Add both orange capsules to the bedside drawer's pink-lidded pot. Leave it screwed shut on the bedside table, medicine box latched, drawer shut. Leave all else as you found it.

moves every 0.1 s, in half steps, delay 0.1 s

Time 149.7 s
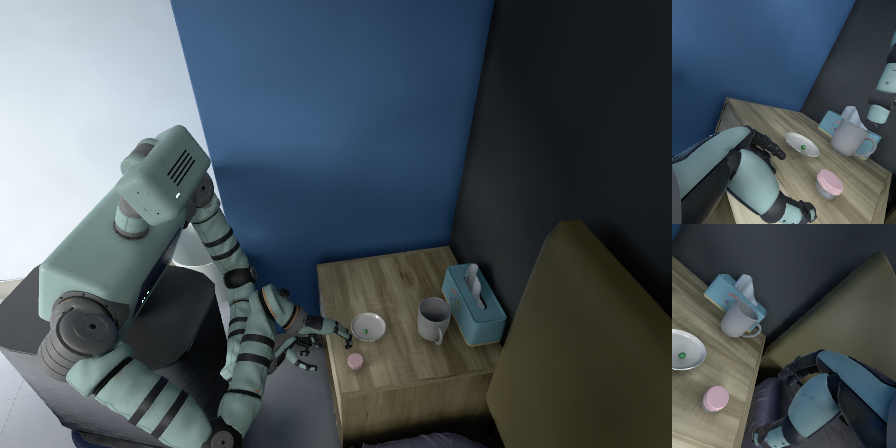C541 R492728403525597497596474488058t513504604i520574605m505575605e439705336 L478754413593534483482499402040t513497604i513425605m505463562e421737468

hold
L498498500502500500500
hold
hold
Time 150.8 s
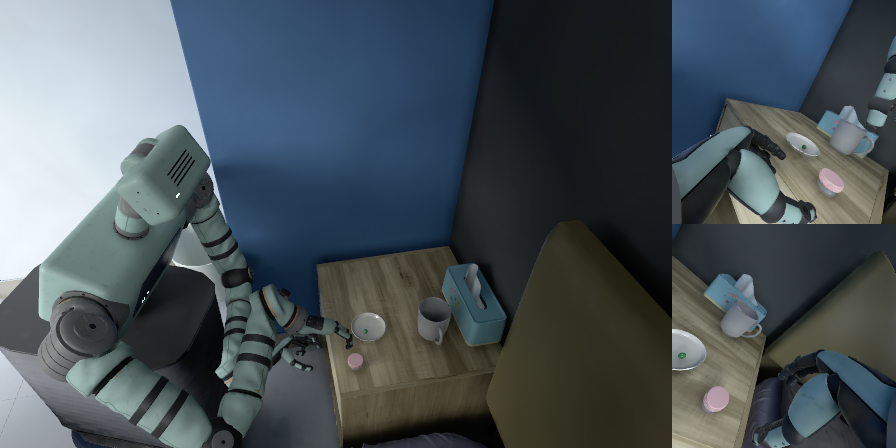C541 R492728403525597497596474488058t513504604i520574605m505575605e440705336 L477755412593534483482500402040t513497604i513425605m505463562e421737467

hold
hold
hold
hold
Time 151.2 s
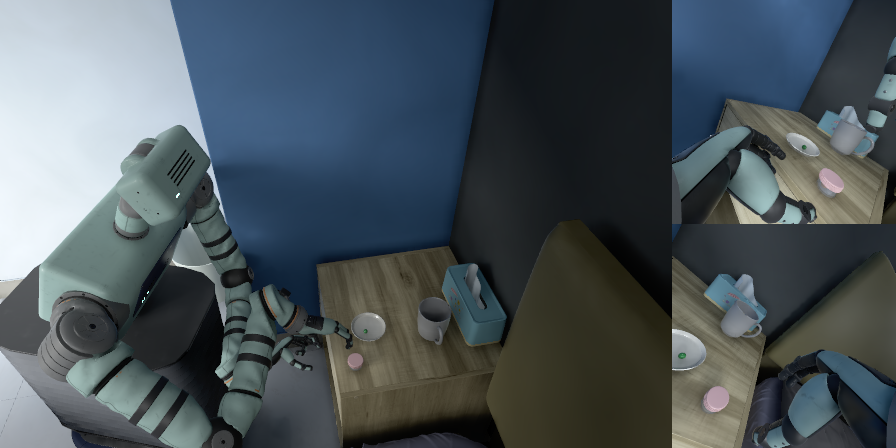C541 R492728403525597497596474488058t513504604i520574605m505575605e440705336 L477755412593534483482500402040t513497604i513425605m505463562e420737467

hold
hold
hold
hold
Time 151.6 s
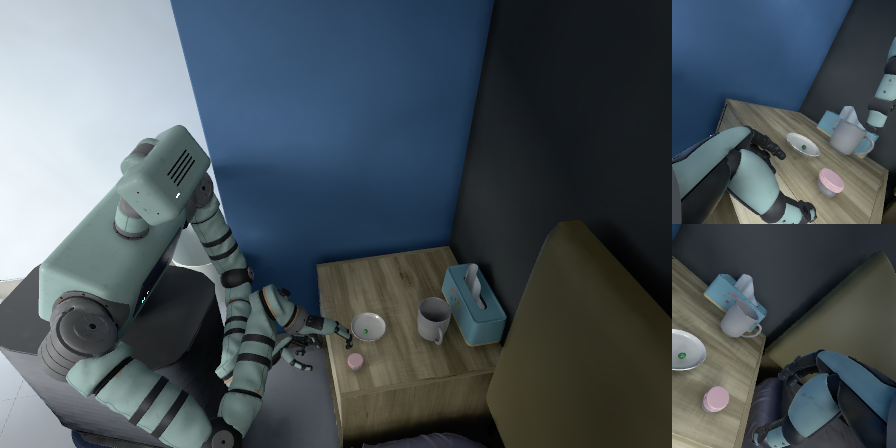C541 R492728403525597497596474488058t513504604i520574605m505575605e440705336 L477755412593534483482500402040t513497604i513425605m505463562e420737467

done
